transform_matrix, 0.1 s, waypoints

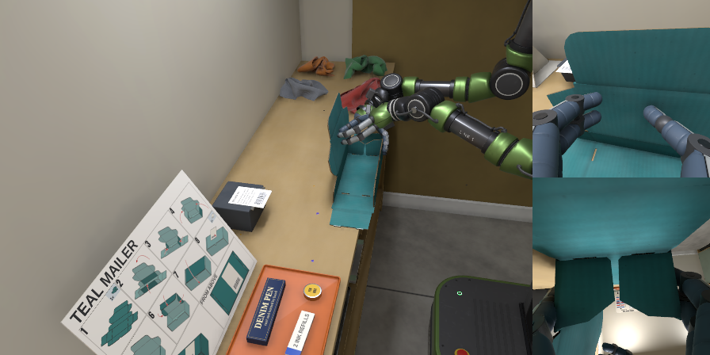R 519 -101 898, -5 84 -54, -100 -5 0, 115, tips 0 -74 145, 12 58 147, -12 58 150. L 566 25 1022, 87 23 -44, 16 -97 -18, 47, tips 0 34 146, 12 -30 146, -12 -30 146. Base. Camera 388 1133 1674, 30 -76 -58, -95 -30 -10
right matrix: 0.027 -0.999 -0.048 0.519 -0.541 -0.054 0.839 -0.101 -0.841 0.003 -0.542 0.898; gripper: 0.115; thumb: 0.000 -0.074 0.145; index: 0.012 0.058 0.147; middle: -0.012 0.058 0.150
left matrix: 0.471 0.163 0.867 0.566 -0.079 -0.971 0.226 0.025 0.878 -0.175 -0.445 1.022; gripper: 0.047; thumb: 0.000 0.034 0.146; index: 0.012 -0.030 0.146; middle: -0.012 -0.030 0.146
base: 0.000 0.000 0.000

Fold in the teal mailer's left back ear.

right matrix: 0.035 -0.998 -0.053 0.518 -0.545 -0.063 0.836 -0.101 -0.838 0.000 -0.546 0.897; gripper: 0.100; thumb: 0.000 -0.061 0.150; index: 0.012 0.031 0.147; middle: -0.012 0.050 0.151
left matrix: 0.477 -0.164 0.863 0.530 -0.235 -0.970 -0.054 0.097 0.847 -0.177 -0.502 1.000; gripper: 0.045; thumb: 0.000 0.032 0.146
base: 0.000 0.000 0.001
